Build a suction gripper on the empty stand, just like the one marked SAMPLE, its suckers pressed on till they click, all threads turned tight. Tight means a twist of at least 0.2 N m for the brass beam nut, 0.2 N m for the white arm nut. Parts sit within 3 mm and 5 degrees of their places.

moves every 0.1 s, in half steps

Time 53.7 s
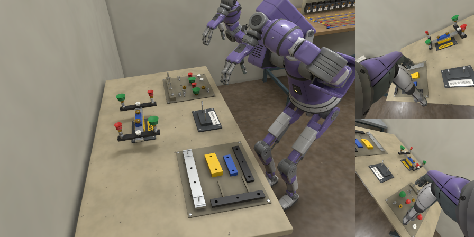C537 R539628594500600500414500449096t515488623i521606624m504606625r487607622e576638649 L546628487500600500586500551096t515512623i521394624m504394625r487393622e614602444

hold
B502502495
B506508483
B512515467
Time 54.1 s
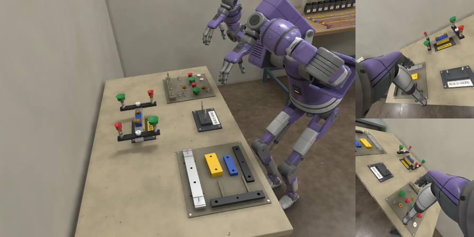C537 R540628595500600500412500452096t515488623i521606624m504606625r487607622e578638649 L544628489500600500588500548096t515512623i521394624m504394625r487393622e611602443

B518521452
B523526440
B526529433
B527530431
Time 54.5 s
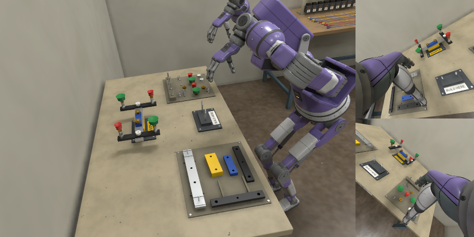C537 R548628599500600500405500469096t515488623i521606624m504606625r487607622e594638646 L531628494500600500595500531096t515512623i521394624m504394625r487393622e591602437

B525528435
B522525441
B518520452
B513514466
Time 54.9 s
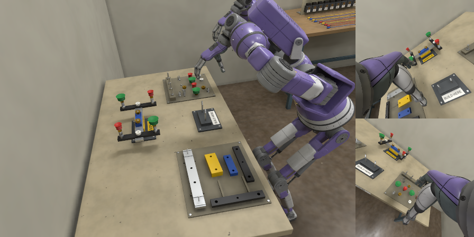C537 R555628602500600500401500485096t515488623i521606624m504606625r487607622e609638640 L521628500500600500599500515096t515512623i521394624m504394625r487393622e570602435

B506507483
hold
hold
hold
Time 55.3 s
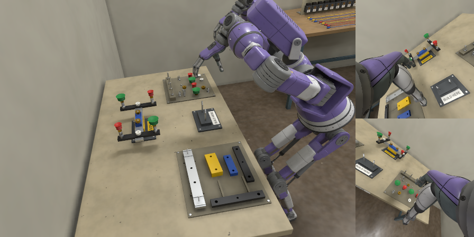C537 R556628603500600500401500487096t515488623i521606624m504606625r487607622e611638639 L521628502500600500599500513096t515512623i521394624m504394625r487393622e566602435

hold
hold
hold
R499500502
R497502501
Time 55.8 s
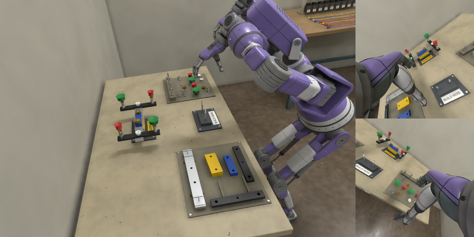C537 R556628603500600500401500487096t515488623i521606624m504606625r487607622e611638639 L520628502500600500599500513096t515512623i521394624m504394625r487393622e566602435

R495502503498500499500
R492504504496500501500
R490504505496500501500e497508501
R490506505496500501500e491510501
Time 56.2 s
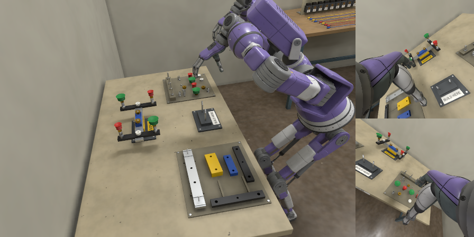C537 R554629603500600498401500487096t515488623i521606624m504606625r487607622e612639639 L520628502500600500599500513096t515512623i521394624m504394625r487393622e566602435

R488506505496500501500e494508500
R485508506496500501500e497508501
R483510507494500500500e497510501
R480510508494500500500e497510503
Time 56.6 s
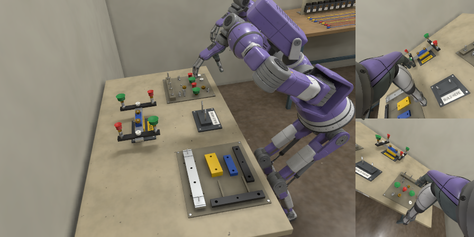C537 R551630604500600493401499487096t515488623i521606624m504606625r487607622e611641639 L520628502500600500599500513096t515512623i521394624m504394625r487393622e566602435

R478512510494500500500e497510501
R476514509492500499500e494514500 Le500500500
R474516508492500499500e492516499
R472516508493500502500e492516499 Le497504501
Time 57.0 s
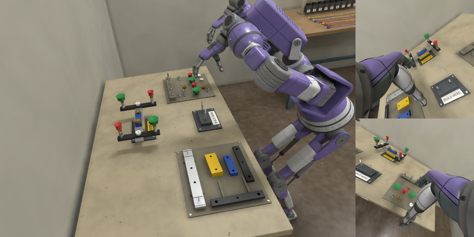C537 R546633606500599488401498486096t515488623i521606624m504606625r487607622e610644639 L520628502500600500599500513096t515512623i521394624m504394625r487393622e566602435

R470520507494500500500e490516497
R467520504492500499500e490514497
R465524503492498499500e484518497
R465524505493498502500e482520496
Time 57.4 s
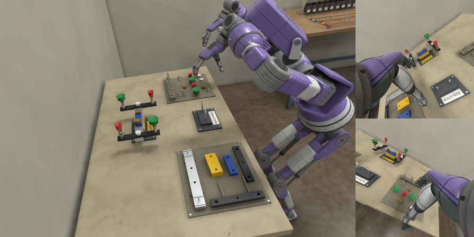C537 R539638607501598482401498486096t515488623i521606624m504606625r487607622e607647638 L520628502500600500599500513096t515512623i521394624m504394625r487393622e566602435

R463526503493498502500e482518496
R460526500494498500500e482514496
R460528500494498500500e480512496
R459528497496496501500e478512495
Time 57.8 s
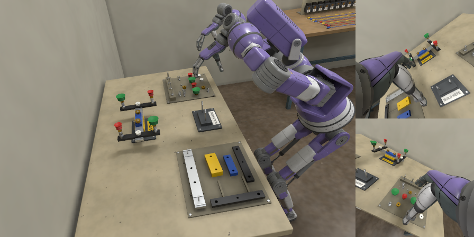C537 R530643607501597477401497484096t515488623i521606624m504606625r487607622e603650638 L520628502500600500599500513096t515512623i521394624m504394625r487393622e566603435

R458530495497496501500e477512494
R456528492497496501500e479514493
R459530491e477514493
R458530488500496500500e473508493
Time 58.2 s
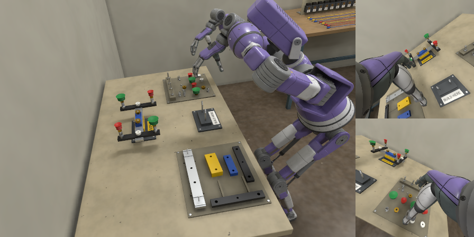C537 R521649606501597475402497481096t515488623i521606624m504606625r487607622e598653636 L520627502500600500599500513096t515512623i521394624m504394625r487393622e566602435

R456530488500496500500e473508493
R458526488502496501500e475506492
R460524487502496501500e475504492
R461526485504496501500e475504492
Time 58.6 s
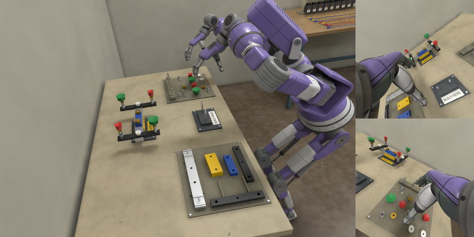C537 R512655603503597477403497478096t515488623i521606624m504606625r487607622e592653635 L520628502500600500599500513096t515512623i521394624m504394625r487393622e566602435

R463526486506496502500e475502492
R464522488506496502500e475498492
R466520489506496502500e479496493
R467518491508496502500e481492494
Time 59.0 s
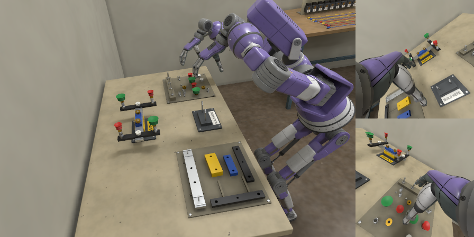C537 R504660601503598481403498475096t515488623i521606624m504606625r487607622e587653633 L520628502500600500599500513096t515512623i521394624m504394625r487393622e566602435

R469516492508496502500e483490494
R470516494508496502500e485488495
R474514496510498503500e485488495
R475512498510498503500e487488496
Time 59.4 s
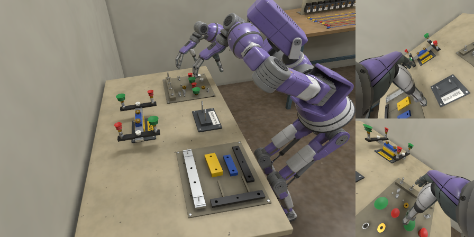C537 R498664600502599487404498472096t515488623i521606624m504606625r487607622e583651632 L520628502500600500599500513096t515512623i521394624m504394625r487393622e566602435

R479512499508498501500e487488496
R481510500508498501500e489488496
R483508501508498502500e490490497
R487506502508500502500e494490498
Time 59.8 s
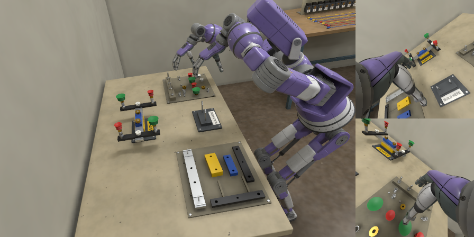C537 R493666600501600494405499470096t515488623i521606624m504606625r487607622e580648631 L520628502500600500599500513096t515512623i521394624m504394625r487393622e566602435

R488506505508500502500e494490498
R488504505506500502500e494492498
R491504503504500501500e494494498
R493502502504500501500e496494499
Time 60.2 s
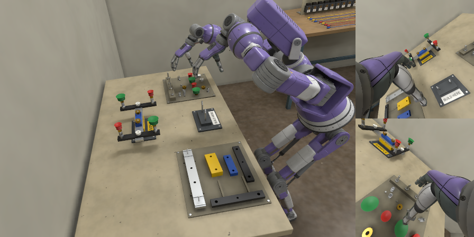C537 R491667601500600498405500470096t515488623i521606624m504606625r487607622e579647630 L520628502500600500599500513096t515512623i521394624m504394625r487393622e566602435

R496502501504498501500e498494499
R497502501e498496499
Re498498499
hold
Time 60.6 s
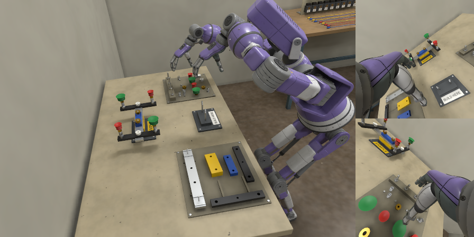C537 R490667601500600500405500469096t515488623i521606624m504606625r487607622e579646630 L520628502500600500599500513096t515512623i521394624m504394625r487393622e566602435

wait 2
Lr500501500
Li501500500m501500500r500518501
Li502500500r501548490
Lm502500500r502563461
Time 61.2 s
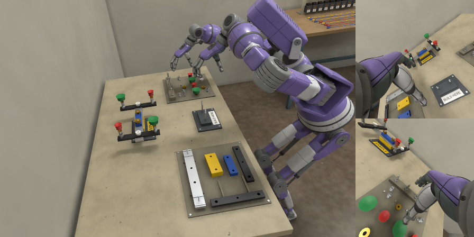C537 R490667601500600500405500469096t515488623i521606624m504606625r487607622e579646630 L520628502500600500599500513096t515512623i522395624m505394625r488427619e566602435

Li502500500r502546449
Lr502520460
Lr501503479
Lr500500492
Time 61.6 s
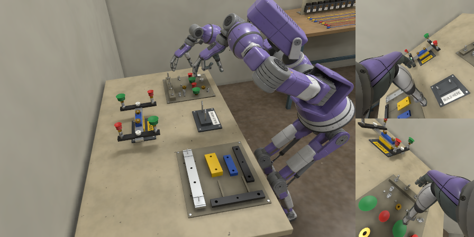C537 R490667601500600500405500469096t515488623i521606624m504606625r487607622e579646630 L520628502500600500599500513096t515512623i524395624m506394625r490460570e566602435

L501502498t500498501i500505501m500502500r500500495
L499516483t500493501i500511501m500508500
L498534461t500489501i500514501m500512500
L498554441t500488501i500512500m500512500
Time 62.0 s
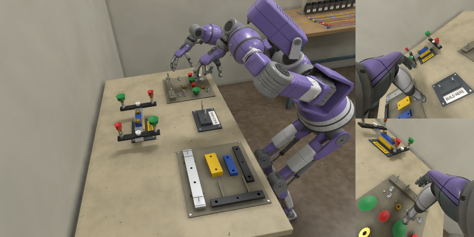C537 R490668601500600500405500469096t515488623i521606624m504606625r487607622e579646630 L520633496500600500599500513084t515504624i524407626m506403625r490460566e566605431

L497566425500498500500t500487500i500510500m500512500
L498574417t500489500i500504500m500511500e531548426
L497572419500498500500t500495500i500504500m500505500e536548430
L497572419i500500499m501500500e539552433
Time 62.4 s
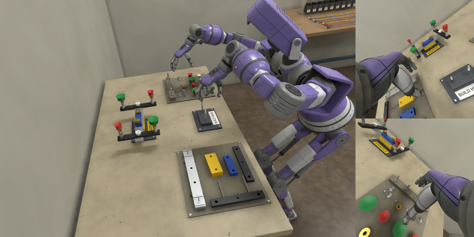C537 R490667601500600500405500469096t515488623i521606624m504606625r487607622e578646630 L519649478499600500599500515064t515493624i524414626m506414625r490460566e572615415

L497572419501498498500t500493500i500504500m500502500r500500499e544550436
L498572417t500499500i500501500m500502500r500499500
L498572417500498500500t500495500i500504500m500504500r500500499
L498574417t500502500i500499500m500501500r500500501
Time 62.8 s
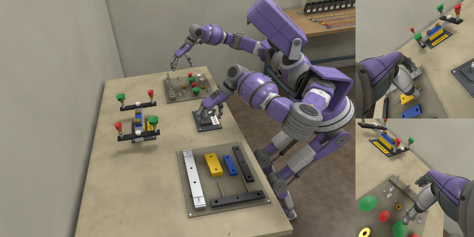C537 R490667601500600500405500469096t515488623i521606624m504606625r487607622e578646630 L518665460500600501599500516058t515489625i524417625m506416625r490460566e582627402

L498574417500498500500i500499500
L497572419
L497572419500498500500t500501500e556532470
L497572419e552526477
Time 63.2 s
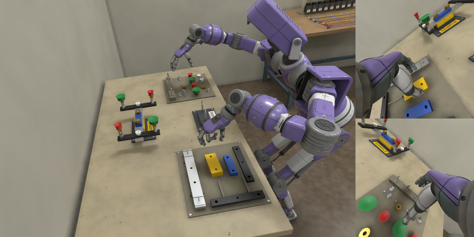C537 R490667601500600500405500469096t515488623i521606624m504606625r487607622e579646630 L518681442500600501599499517060t515491625i524416625m506416625r490460567e595636394

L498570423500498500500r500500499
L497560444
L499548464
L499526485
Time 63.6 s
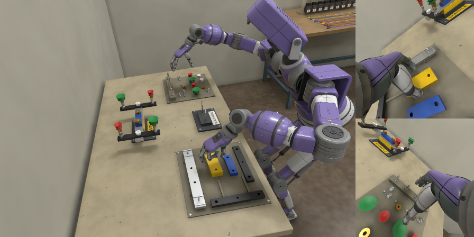C537 R490668601500600500405500469096t515488623i521606624m504606625r487607622e579646630 L517693432501600501598499518060t515491625i524416625m506416625r490460566e602641391

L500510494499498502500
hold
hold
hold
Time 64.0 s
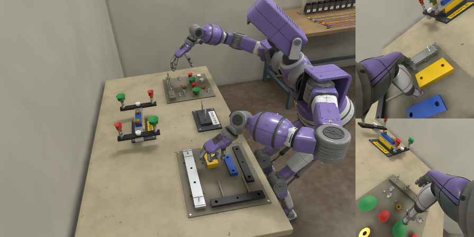C537 R490667601500600500405500469096t515488623i521606624m504606625r487607622e579646630 L517693431500600500598500518060t515491625i524416625m506416625r490460566e603641390

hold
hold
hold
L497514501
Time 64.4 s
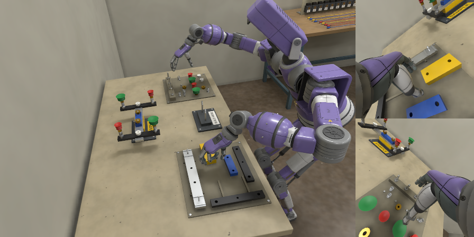C537 R490667601500600500405500469096t515488623i521606624m504606625r487607622e579646630 L517693431500600500598500518060t515491625i524416625m506416625r490460566e603641390

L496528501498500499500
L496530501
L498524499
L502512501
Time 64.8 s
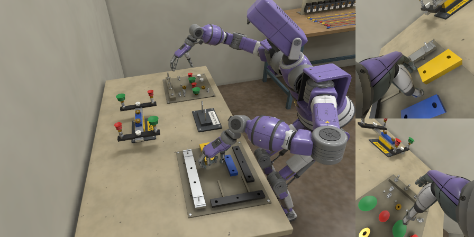C537 R490668601500600500405500469096t515488623i521606624m504606625r487607622e579646630 L516699431500600500598500518060t515491625i524416625m506416625r490460566e601643391

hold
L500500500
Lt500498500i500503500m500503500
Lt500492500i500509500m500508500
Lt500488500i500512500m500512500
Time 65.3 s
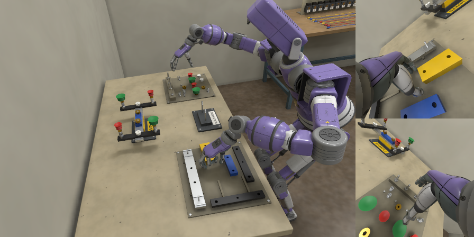C537 R490667601500600500405500469096t515488623i521606624m504606625r487607622e579646630 L516699431500600500598500518051t515487625i524421625m506421625r490460566e602643391

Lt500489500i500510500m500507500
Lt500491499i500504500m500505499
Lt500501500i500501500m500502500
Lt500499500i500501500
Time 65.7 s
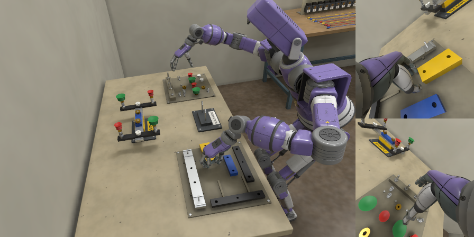C537 R490667601500600500405500469096t515488623i521606624m504606625r487607622e579646630 L516699431500600500598500518036t515479624i524428625m506428625r490460566e602643391

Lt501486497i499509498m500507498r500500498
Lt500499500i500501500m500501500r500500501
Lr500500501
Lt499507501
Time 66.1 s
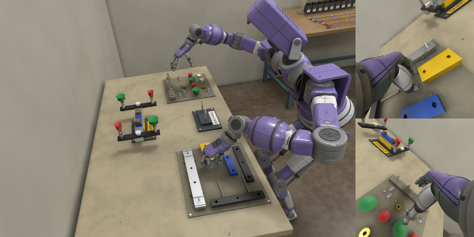C537 R490667601500600500405500469096t515488623i521606624m504606625r487607622e579646630 L516699431500600500598500518032t515476624i524430625m506429625r490460566e602643391

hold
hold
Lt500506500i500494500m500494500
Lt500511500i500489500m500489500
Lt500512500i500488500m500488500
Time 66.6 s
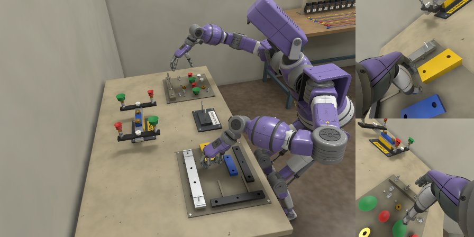C537 R490667601500600500405500469096t515488623i521606624m504606625r487607622e579646630 L516699431500600500598500518048t515484624i524422625m506422625r490460566e602643391

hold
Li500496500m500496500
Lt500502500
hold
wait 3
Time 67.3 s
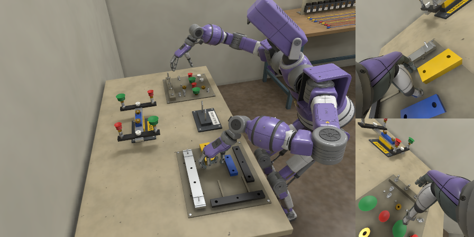C537 R490667601500600500405500469096t515488623i521606624m504606625r487607622e579646630 L516699431500600500598500518060t515491624i524416625m506416625r490460566e602643391

L500484500
L500468500
L500456500
L500458500
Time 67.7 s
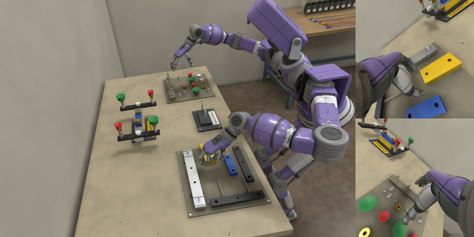C537 R490667601500600500405500469096t515488623i521606624m504606625r487607622e579646630 L516693431500600500598500518060t515491624i524416625m506416625r490460566e602642391

L500484500
L500510500
L500514500e497496501
L500506500
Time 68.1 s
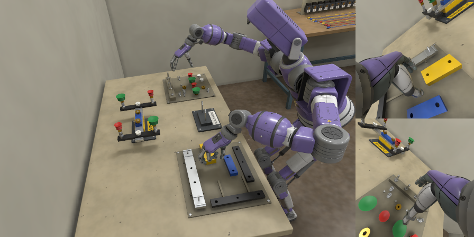C537 R490667601500600500405500469096t515488623i521606624m504606625r487607622e579646630 L517692431500600500598500518060t515491624i524416625m506416625r490460566e602641391

hold
hold
L496498520
L490494543502502501500
